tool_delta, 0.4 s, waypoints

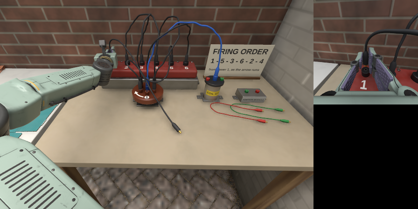R -225 285 732, -11 7 99, 99 0 11, 14. Base. Camera 1308, 0 64 76, 100 0 0

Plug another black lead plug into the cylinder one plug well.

R480500502500500500486 B500500500
